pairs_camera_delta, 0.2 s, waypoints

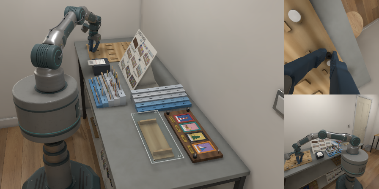R -393 -347 2340, -20 79 59, -83 -45 32, 16. Base. Camera 974, 3 -85 -52

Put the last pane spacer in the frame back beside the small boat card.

position x=+1 y=-9 z=-5 grip=-2 | base forward=+0 left=+0 turn_left=+0.0
